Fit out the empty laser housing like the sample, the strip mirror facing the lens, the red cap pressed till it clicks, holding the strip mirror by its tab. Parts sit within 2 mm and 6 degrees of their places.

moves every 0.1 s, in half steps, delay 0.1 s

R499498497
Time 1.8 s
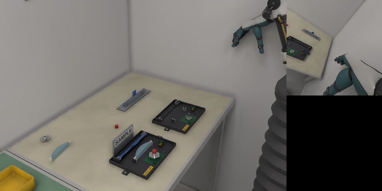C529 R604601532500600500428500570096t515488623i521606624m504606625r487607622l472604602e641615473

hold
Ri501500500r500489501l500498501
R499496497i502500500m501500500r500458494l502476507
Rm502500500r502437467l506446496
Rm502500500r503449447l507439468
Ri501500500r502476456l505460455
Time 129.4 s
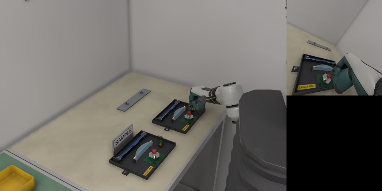C529 R546653501474592530458461582000t521544581i517547624m506543575r490540566l478539559e644602448

R498506499
R498508499i500501500
R499510497
R499512497
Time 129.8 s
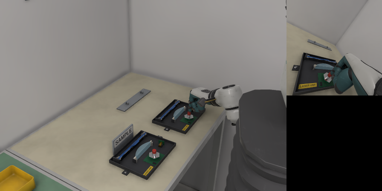C529 R546655501474592531458461582000t521544581i517546624m506543575r490540566l478539559e644603447

R498512499i500502501
R498516499i500501500
R498520499i500502501
R497524501499500497500i499502501
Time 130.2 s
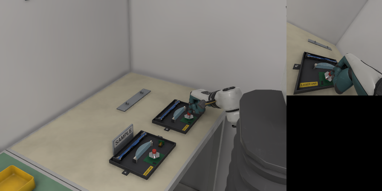C529 R546656500474591531458460582000t521544581i517547624m506543575r490540566l478539559e644603446

R497526503i499503501
R497526503i500501500
R497528503
hold
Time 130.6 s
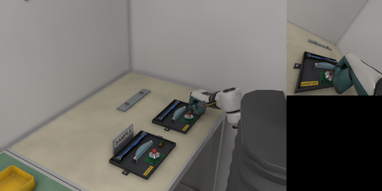C529 R546656500473591532458459581000t521544580i517549625m506543575r490540566l478539559e643603446

Ri500498499
Ri500498500
R499526504
R499518504
R497508503i500498499
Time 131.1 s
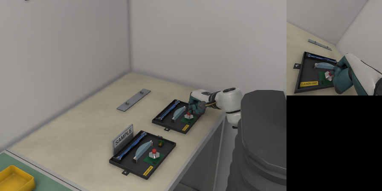C529 R546656500473591532458459581000t521544580i517548625m506543575r490540566l478539559e643603446

R497494503i500499500
R497478501
R498452499
R499432496
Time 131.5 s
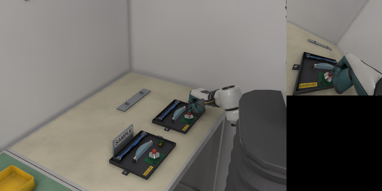C529 R545655501474592531458461582000t521544580i517547624m506543575r490540566l478539559e644603448

R499422496
R499420497
R498430499i500501500
R496444499
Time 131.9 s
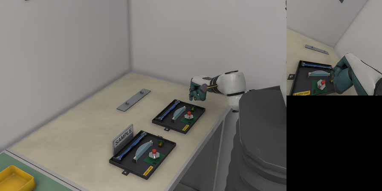C529 R546638501474592531458461582000t521544580i517547624m506543575r490540566l478539559e648594459

R497460497
R497474497i500499500
Ri500498499
Ri500499500
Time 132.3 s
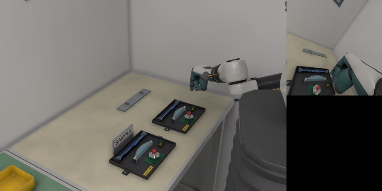C529 R546630501474592531458461582000t521544580i517548624m506543575r490540566l478539559e649590464

Ri500501500
Ri500501500
hold
hold
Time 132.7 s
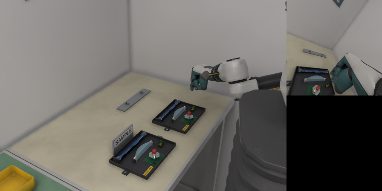C529 R546630501474592531458461582000t521544580i518546624m506543575r490540566l478539559e649590464

hold
Ri500502501
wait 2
Rt500501502i499504501
Rt499499517i498517504m499501511r500499505l500500501
Rt496481538i498533505m498511532r499502526l501497514
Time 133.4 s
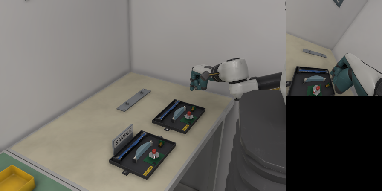C529 R546630501474592531458461582000t521544582i517548625m506543575r490540566l478539559e649590464

Rt495458541i503551501m498539547r498529551l499510539
Rt495448525i503538498m498559538r498557549l495543547
Rt498463507i505527496m499551518r499558528l493566527
Rt499481498i503513496m500524502r499541505l496551506
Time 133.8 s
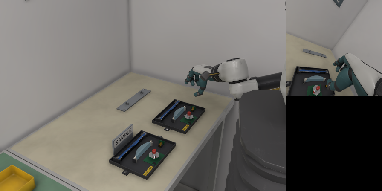C529 R546631501474592531458461582077t516500625i519597627m504589626r488578622l475562607e649590464

Rt500492498i502507498m500510499r500516498l499524495
Rr500508499l500507497
Rl500506497
hold
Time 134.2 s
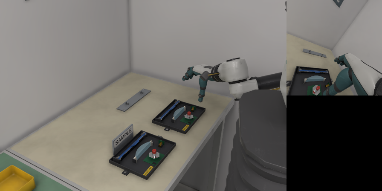C529 R546630501474592531458461582096t515488623i521605624m504606625r488605622l472601604e649590464

hold
hold
hold
hold
